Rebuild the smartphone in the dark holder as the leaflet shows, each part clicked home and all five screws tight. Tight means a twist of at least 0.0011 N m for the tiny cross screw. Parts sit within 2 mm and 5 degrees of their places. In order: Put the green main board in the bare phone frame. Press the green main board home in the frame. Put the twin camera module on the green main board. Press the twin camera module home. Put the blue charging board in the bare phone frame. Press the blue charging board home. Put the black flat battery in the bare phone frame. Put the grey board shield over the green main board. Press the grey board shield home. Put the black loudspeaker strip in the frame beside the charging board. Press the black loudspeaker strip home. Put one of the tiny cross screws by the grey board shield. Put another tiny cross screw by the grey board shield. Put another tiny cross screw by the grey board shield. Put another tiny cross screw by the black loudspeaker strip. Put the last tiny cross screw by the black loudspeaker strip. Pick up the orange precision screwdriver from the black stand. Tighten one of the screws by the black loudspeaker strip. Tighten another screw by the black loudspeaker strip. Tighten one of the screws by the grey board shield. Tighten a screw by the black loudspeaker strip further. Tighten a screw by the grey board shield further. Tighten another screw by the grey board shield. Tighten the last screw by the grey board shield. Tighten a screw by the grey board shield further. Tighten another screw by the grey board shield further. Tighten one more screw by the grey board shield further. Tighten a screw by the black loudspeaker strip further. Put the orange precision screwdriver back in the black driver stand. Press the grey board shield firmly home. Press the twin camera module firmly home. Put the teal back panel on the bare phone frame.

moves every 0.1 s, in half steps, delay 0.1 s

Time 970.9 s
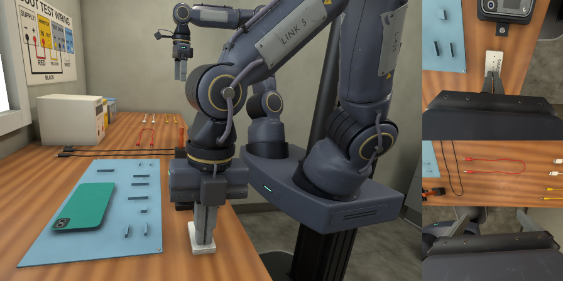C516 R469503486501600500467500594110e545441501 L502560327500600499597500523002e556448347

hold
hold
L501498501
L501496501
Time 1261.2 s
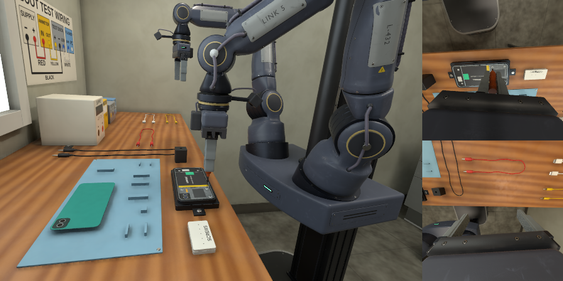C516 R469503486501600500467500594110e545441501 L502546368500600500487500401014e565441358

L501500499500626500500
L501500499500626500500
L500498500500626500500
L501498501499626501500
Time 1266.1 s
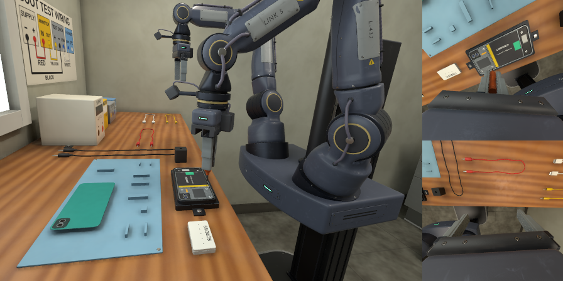C516 R469503486501600500467500594110e545441501 L502545368500600500511500599014e562439384

L501498499
hold
hold
L503500500e497502509
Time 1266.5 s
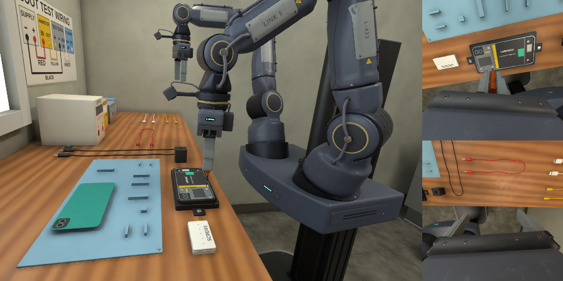C516 R469503486501600500467500594110e545441501 L502545368500600499505501600014e562439385

L503502500500508500500e495504514
L503502500500548500500e499500496
L503502500500594500500
L504500499501620499500
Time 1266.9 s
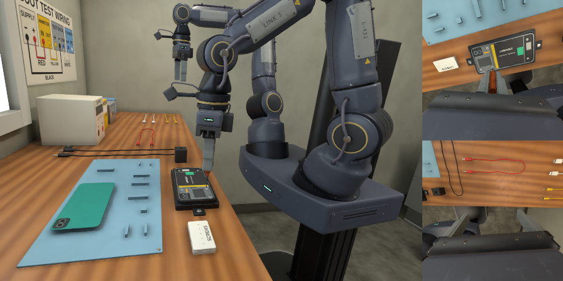C516 R469503486501600500467500594110e545441501 L502545368500600499526501596014e562439383

L504500499501626499500
L503498500501624501500
L503498500501626501500
L503500500500626500500
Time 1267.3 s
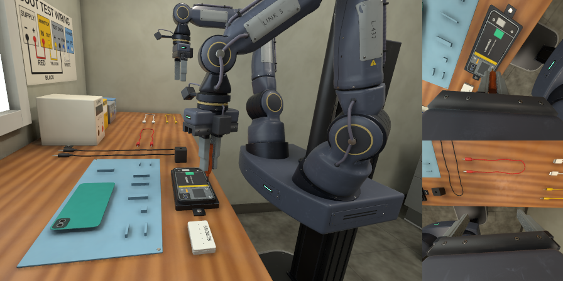C516 R469503486501600500467500594110e545441501 L502546368500600500592500540014e564439372

L503500500500626500500
L503498500500624500500
L503498500500626500500
L501500499500626500500
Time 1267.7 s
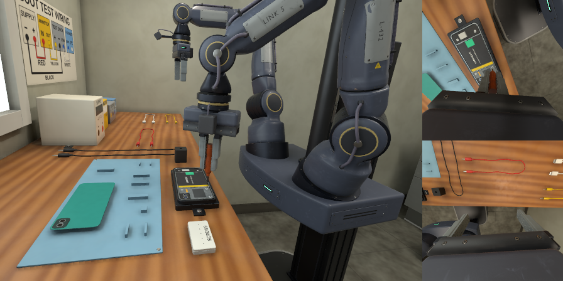C516 R469503486501600500467500594110e545441501 L502546368500600500589500454014e565440365

L501500499500626500500
L501498499500626500500
L503498500500624500500
L501500499500626500500
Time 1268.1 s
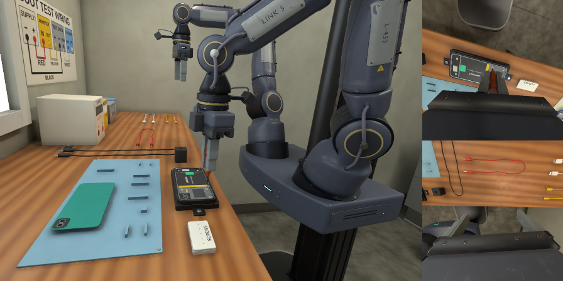C516 R469503486501600500467500594110e545441501 L502546368500600500520500402014e565441360

L501500499500628500500
L501498499500626500500
L501498499501628501500
L501500499501624501500
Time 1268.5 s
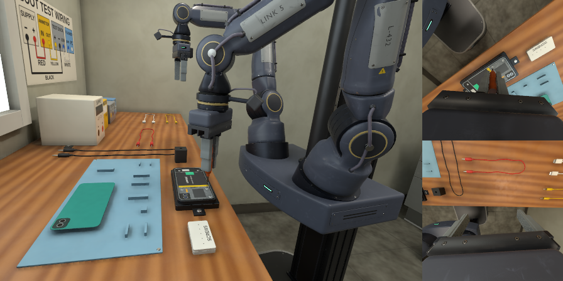C516 R469503486501600500467500594110e545441501 L502546368500600500436500423014e565442355

L503500500499624501500
L503500500499626501500
L501498501500628500500
L500498500500628500500
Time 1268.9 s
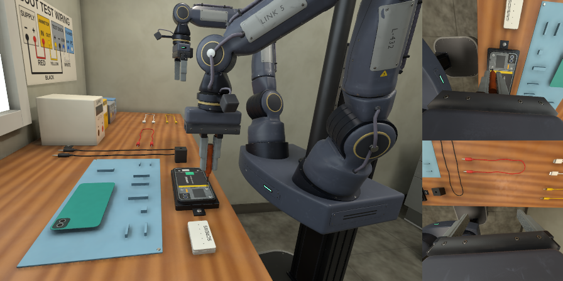C516 R469503486501600500467500594110e545441501 L502546368500600500400500502014e565443351

L500500500500626500500
L503500500500628500500
L503498500500624500500e500506489
L503498500500624500500
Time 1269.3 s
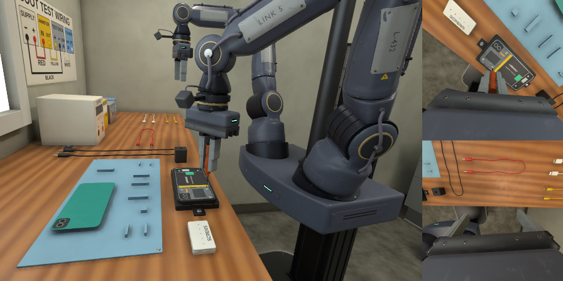C516 R469503486501600500467500594110e545441501 L502546368500600500439500580014e565445347

L501498501500616500500
L500500500501576501500
L500500500501530501500
hold
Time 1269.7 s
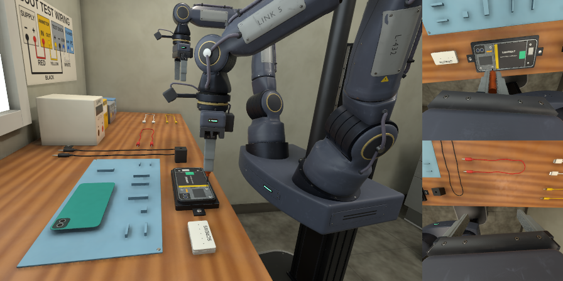C516 R469503486501600500467500594110e545441501 L502546368500600500501500600014e565446345

hold
L503496500500500500500
L503492500500492500500
L503492500500452500500
L501496499500406500500
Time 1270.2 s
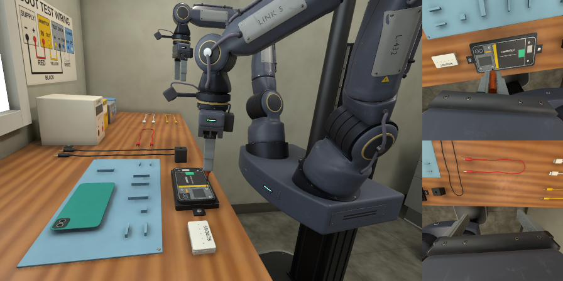C516 R469503486501600500467500594110e545441501 L502545368500600500497500600014e565445346

L501500499500380500500
L501500499500372500500
L503498500500372500500
L503498500500374500500
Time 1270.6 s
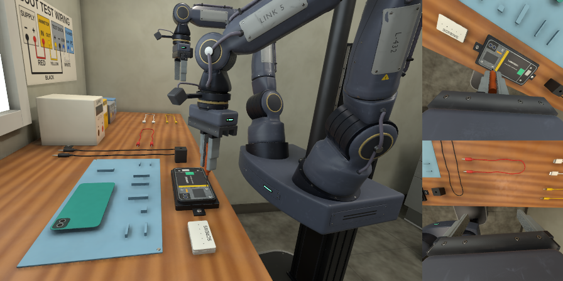C516 R469503486501600500467500594110e545441501 L502545367500600501424499565014e566444349

L503500500500374500500
L503500500500374500500
L503498500500376500500
L503498500500374500500
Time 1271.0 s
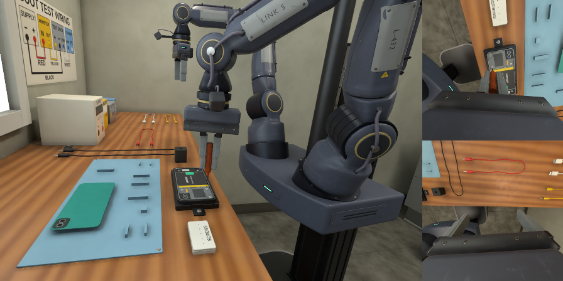C516 R469503486501600500467500594110e545441501 L502545367500600500402500482014e566443352

L503498500500372500500
L504500501501376499500e498492526
L503500500501376499500
L501498501500372500500
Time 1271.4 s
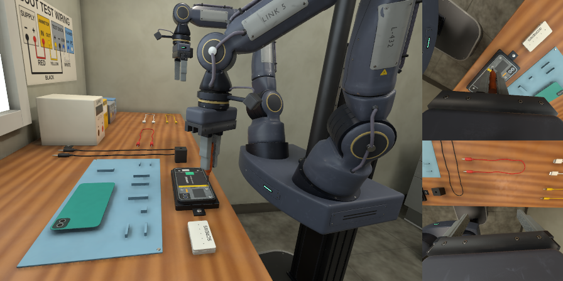C516 R469503486501600500467500594110e545441501 L502545368500600500453500412014e566441357

L501498501500374500500
L501498501500376500500
L503500500500374500500
L503498500500374500500
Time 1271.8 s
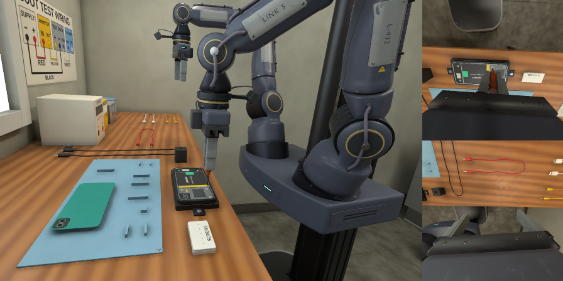C516 R469503486501600500467500594110e545441501 L502545368500600500539500408014e565440361

L503498500500374500500
L500498500500372500500
L500500500500376500500
L501500501500376500500
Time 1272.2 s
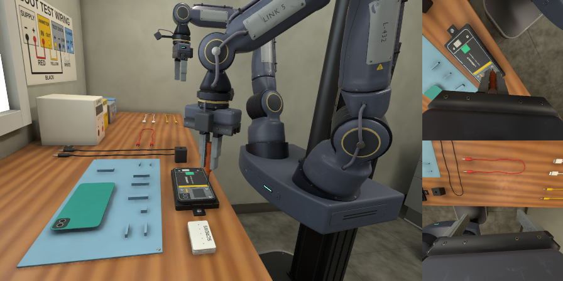C516 R469503486501600500467500594110e545441501 L502545368500600500596500473014e565439367

L501498501499374501500e498496540
L501498499499374501500
L501498499500374500500
L501500499501374501500
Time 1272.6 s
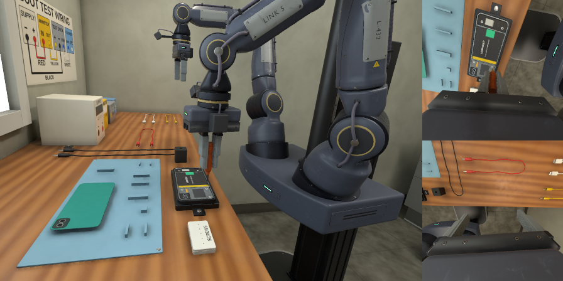C516 R469503486501600500467500594110e545441501 L502545368500600500582500558014e564439374

L500500500500372500500
L503502500500384500500e487506562
L503500500500426500500
L503498500499470501500
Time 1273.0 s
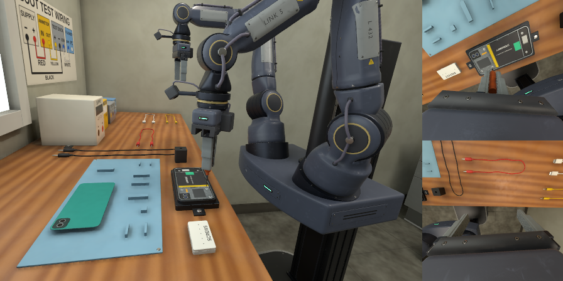C516 R469503486501600500467500594110e545441501 L502545368500600500511500599014e562440385

L501498499
L501500499500500500500
hold
hold
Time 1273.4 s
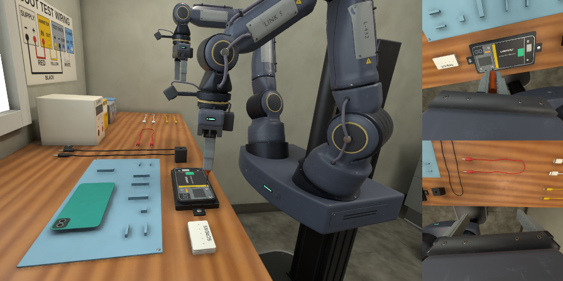C516 R469503486501600500467500594110e545441501 L502545368500600500505500600014e562440386

L503500500
L503502500500508500500e495504514
L503504500500550500500e497502500
L503502500500594500500
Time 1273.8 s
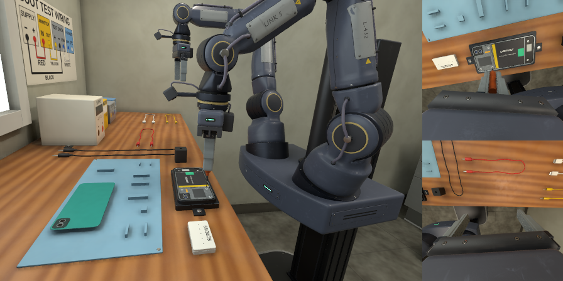C516 R469503486501600500467500594110e545441501 L502546368500600500509500600014e562440387

L503500497500622500500
L501500499500626500500e509496436
L503500500500628500500
L503500500501624501500
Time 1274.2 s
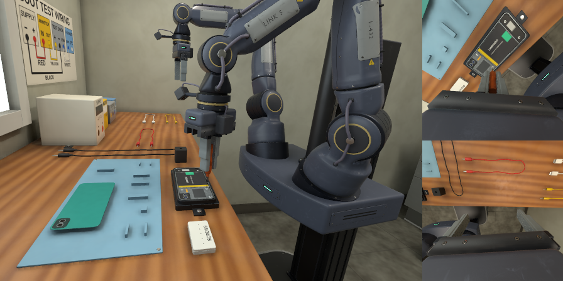C516 R469503486501600500467500594110e545441501 L502546368500600499581500559014e564439375

L503500500501624501500
L503500500500624500500
L503500500500626500500
L503500500500624500500
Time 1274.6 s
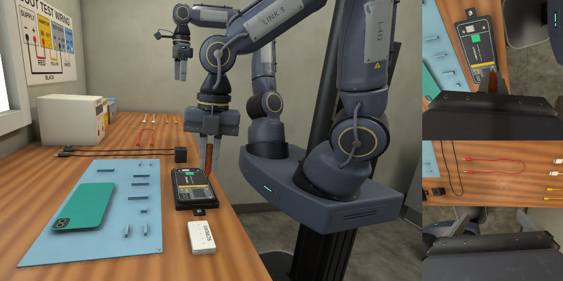C516 R469503486501600500467500594110e545441501 L502546368500600500597500475014e565440367

L504500499500628500500
L504500499500626500500
L503500500500624500500
L501500499500626500500
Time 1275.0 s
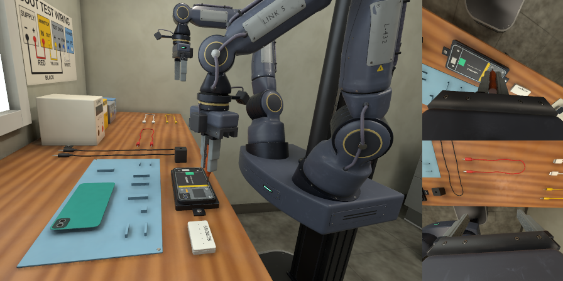C516 R469503486501600500467500594110e545441501 L502546368500600500540500409014e565441360

L501500499500626500500
L501500499500628500500
L501500499499626501500
L501500499499626501500
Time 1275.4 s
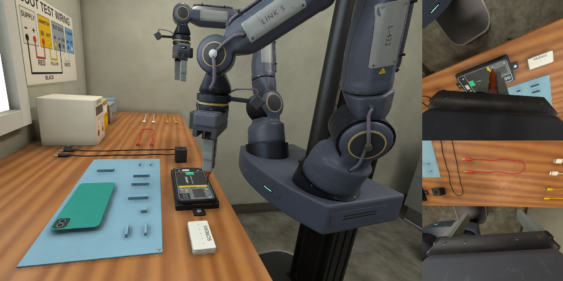C516 R469503486501600500467500594110e545441501 L502546368500600500455500411014e565442356

L501500499500628500500
L501500499500624500500
L500500500500626500500e498504487
L501500501499626501500
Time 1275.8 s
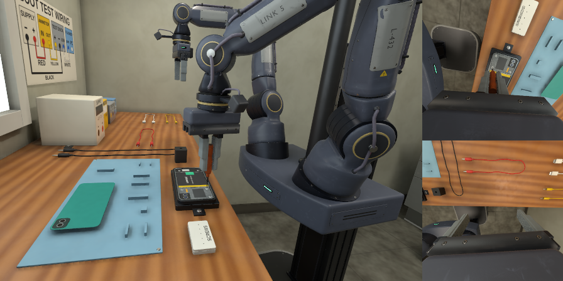C516 R469503486501600500467500594110e545441501 L502546367500600500402500479014e565443352

L501500501500628500500
L503498500500626500500
L503498500500626500500
L501498501500624500500
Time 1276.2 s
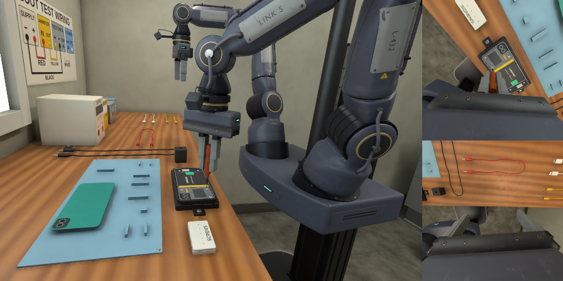C516 R469503486501600500467500594110e545441501 L502546367500600500423500564014e565444348

L501500501500626500500
L500500500501620501500
L503498500501576501500
L503498500500530500500
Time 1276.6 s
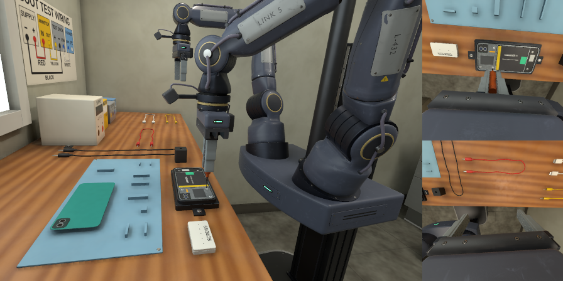C516 R469503486501600500467500594110e545441501 L502546368500600500496500600014e565446345

L503498500500506500500
hold
hold
L501496501
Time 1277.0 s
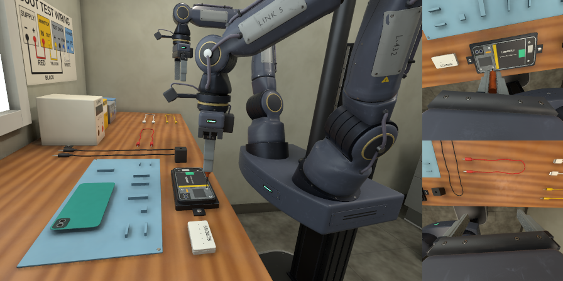C516 R469503486501600500467500594110e545441501 L502546368500600500502500600014e565446345

L501494501500492500500
L503494500500450500500
L501496499500404500500
L501498499500380500500
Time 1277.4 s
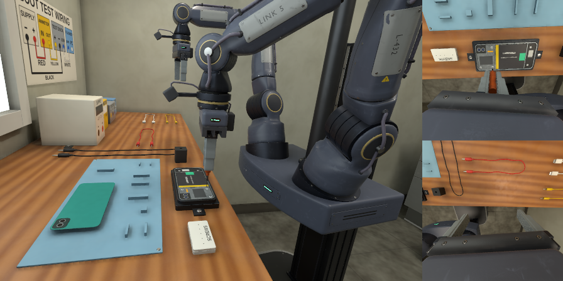C516 R469503486501600500467500594110e545441501 L502545368500600500470500595014e565445346

L501498499500374500500
L503498500500374500500
L503500500500372500500
L503500500500376500500e499490524
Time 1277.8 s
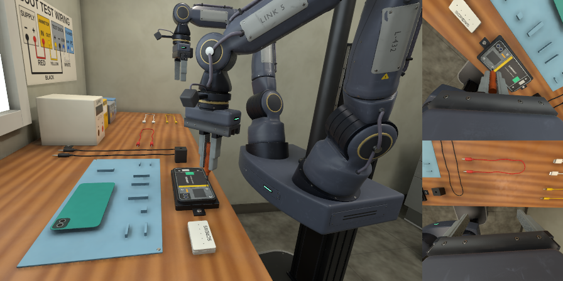C516 R469503486501600500467500594110e545441501 L502545367500600500407500537014e566444350

L503498500500372500500
L503498500500372500500
L503498500500372500500
L503500500500376500500
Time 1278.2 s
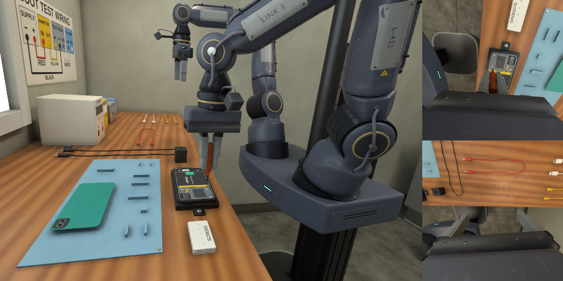C516 R469503486501600500467500594110e545441501 L502545367500600500413500451014e566442354

L503500500500372500500
L503500500500372500500
L501498501501376501500
L501498501501374501500
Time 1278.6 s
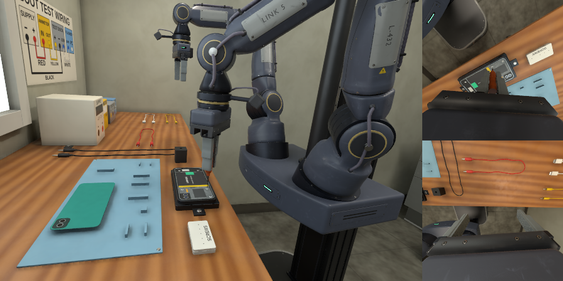C516 R469503486501600500467500594110e545441501 L502545368500600500484500401014e566441358

L503500500500380500500
L503500500501424499500
hold
L501498499500494500500
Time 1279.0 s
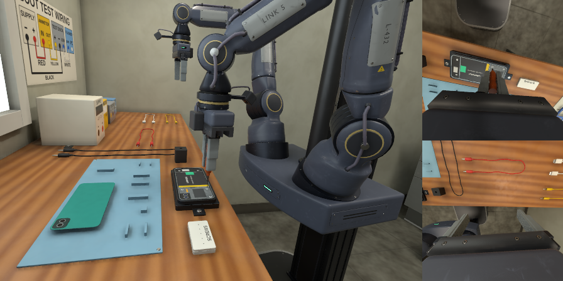C516 R469503486501600500467500594110e545441501 L502545368500600500540500408014e565440360

hold
hold
L503502503
L503504503500508500500
L504502501500550500500
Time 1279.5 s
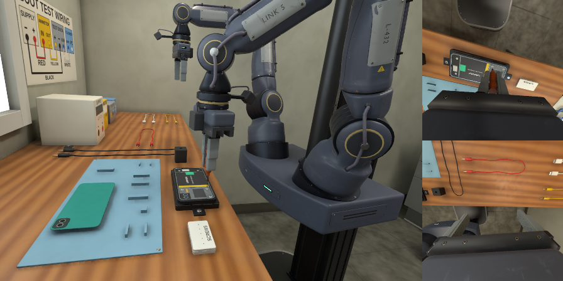C516 R469503486501600500467500594110e545441501 L502545368500600500540500408014e565440361

L501500499501596501500
L501500499501620501500
L501500499500624500500
L501500499499626501500
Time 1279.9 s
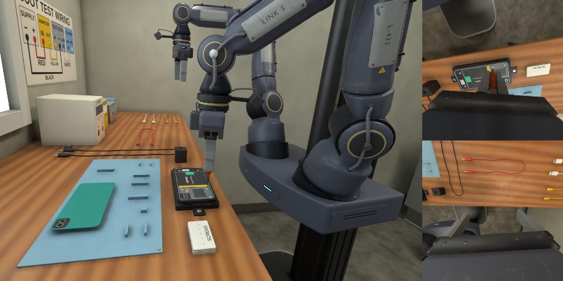C516 R469503486501600500467500594110e545441501 L502546368500600501475500403014e565441356

L501500499499626501500
L501500499500626500500e498504487
L501500499500626500500
L500500500500626500500
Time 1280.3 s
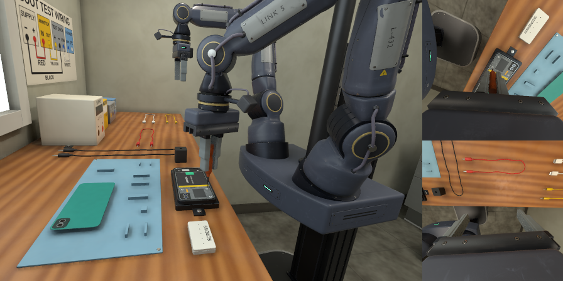C516 R469503486501600500467500594110e545441501 L502546368500600500409500459014e565442353

L503500500500624500500
L501500501500628500500
L501500501500628500500
L500500500500626500500
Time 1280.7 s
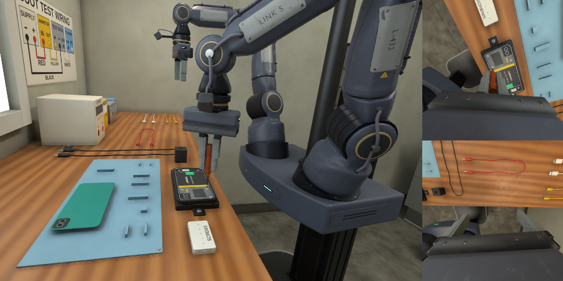C516 R469503486501600500467500594110e545441501 L502546368500600500411500546014e564444349

L501500499501624501500
L503500500501626501500
L503500500500618503500
L501500501499578501500
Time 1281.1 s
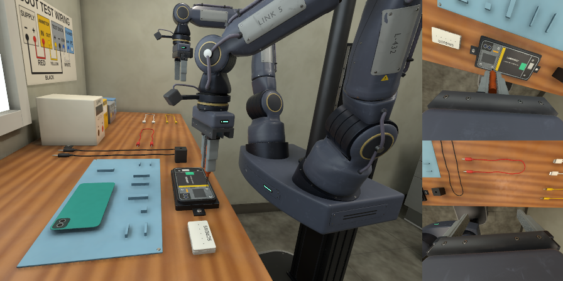C516 R469503486501600500467500594110e545441501 L502546368500600500478500598014e565446345

L501500499500532500500
hold
hold
L501492501
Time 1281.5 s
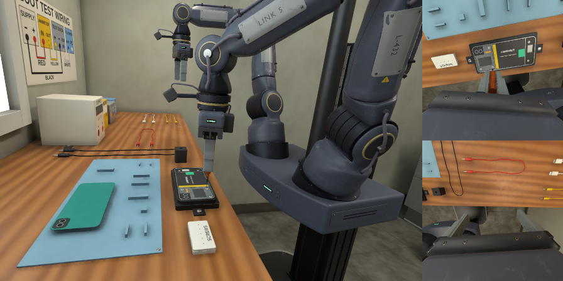C516 R469503486501600500467500594110e545441501 L502546368500600500503500600014e565446344

L503484500500494500500
L501482499500470500500
L503486497500442500500
L503490497500416500500
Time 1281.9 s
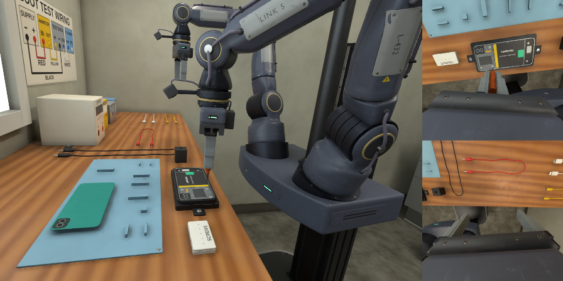C516 R469503486501600500467500594110e545441501 L502543368500600500489500599014e566445345

L503492497500402500500
L501494496500394500500
L501496496500394500500
L503496494500392500500
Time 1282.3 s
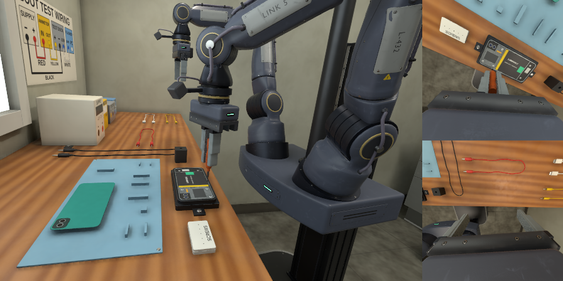C516 R469503486501600500467500594110e545441501 L502542367500600500427500569014e567444348

L504496496500394500500
L506496494500392500500
L504498493500396500500
L503498494500392500500e502494518
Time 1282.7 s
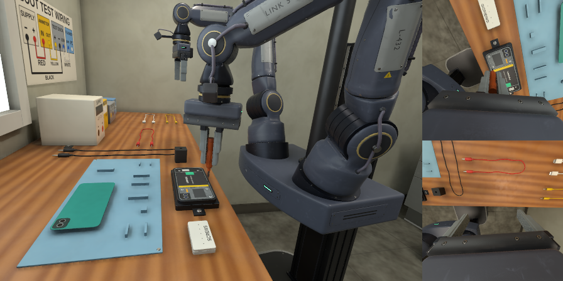C516 R469503486501600500467500594110e545441501 L503542366500600500400500501014e568443350

L503498494500392500500
L503496494500392500500
L503498494500392500500
L503498494500394500500
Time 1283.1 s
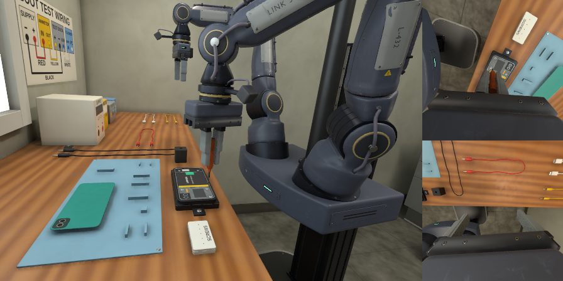C516 R469503486501600500467500594110e545441501 L503541365500600500427500431014e569441353

L503498494500396500500
L504498493500394500500
L504500493500392500500
L506500494500392500500
